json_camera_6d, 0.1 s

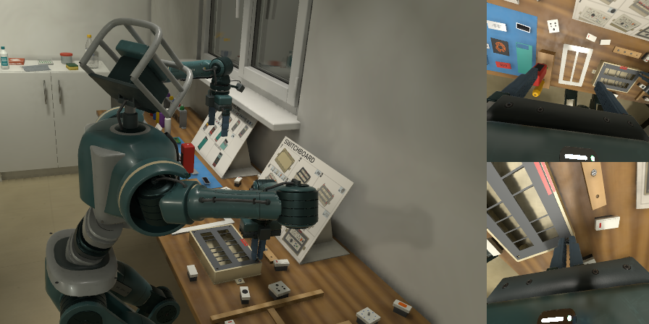R 40 270 1311, -9 92 38, 96 -2 28, 8. L -88 -120 1553, -8 92 39, 41 38 -83, 110. Base. Camera 814, 9 -92 -38
{"right": {"position": [0.040, 0.270, 1.311], "rotation": [-0.268, -0.389, 0.881, 0.959, -0.023, 0.282], "gripper": 0.008}, "left": {"position": [-0.088, -0.120, 1.553], "rotation": [0.908, -0.093, 0.408, 0.411, 0.383, -0.827], "gripper": 0.110}, "base": [0.000, 0.000, 0.000]}

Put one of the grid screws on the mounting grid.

{"right": {"position": [0.040, 0.275, 1.313], "rotation": [-0.268, -0.390, 0.881, 0.959, -0.024, 0.281], "gripper": 0.000}, "left": {"position": [-0.088, -0.121, 1.553], "rotation": [0.908, -0.093, 0.408, 0.411, 0.383, -0.827], "gripper": 0.110}, "base": [0.000, 0.000, 0.000]}
